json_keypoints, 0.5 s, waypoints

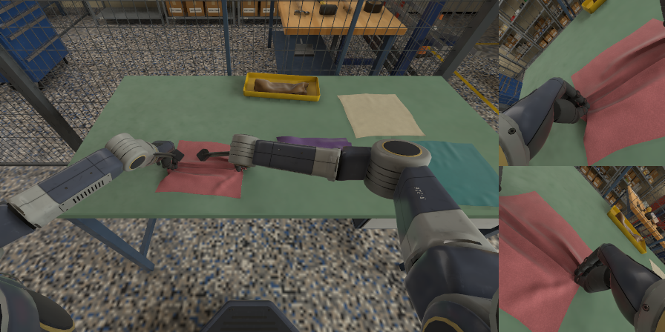R 562 36 869, 2 0 -100, 100 8 2, 0, tips 15 37 124, 22 51 126, 2 49 125, -12 47 122, -28 49 110. L 559 256 870, 2 0 -100, -100 6 -2, 0, tips 15 -46 123, 23 -50 126, 2 -48 126, -13 -47 121, -28 -49 110. Base. Head 0 52. Camera 108 1 1454, 61 0 -79, 0 -100 0
{"right": {"points": [560.3, 36.3, 988.5, 552.3, 35.6, 868.4, 572.2, 37.3, 868.7], "thumb": [15.4, 37.3, 124.5], "index": [21.7, 50.5, 125.7], "middle": [2.0, 49.3, 125.1], "ring": [-12.4, 47.2, 122.0], "little": [-28.0, 48.8, 109.6]}, "left": {"points": [556.7, 256.6, 989.9, 549.4, 256.9, 869.7, 569.3, 255.7, 870.2], "thumb": [15.2, -46.1, 123.0], "index": [23.2, -50.4, 125.5], "middle": [2.1, -47.7, 125.9], "ring": [-12.7, -46.9, 121.2], "little": [-27.9, -48.7, 109.6]}, "base": [0.0, 0.0, 0.000], "head": [-0.001, 0.909]}

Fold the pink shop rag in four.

{"right": {"points": [559.9, 36.8, 1031.8, 551.8, 35.8, 911.7, 571.8, 37.5, 912.0], "thumb": [19.1, 68.9, 109.6], "index": [18.9, 31.7, 116.8], "middle": [5.0, 40.1, 121.0], "ring": [-12.3, 47.7, 122.0], "little": [-27.9, 48.8, 109.5]}, "left": {"points": [556.2, 255.8, 1032.8, 548.8, 256.1, 912.6, 568.8, 255.0, 913.0], "thumb": [19.1, -73.0, 108.4], "index": [18.9, -33.8, 117.4], "middle": [4.9, -38.0, 120.4], "ring": [-12.6, -46.8, 121.1], "little": [-27.8, -49.6, 109.6]}}
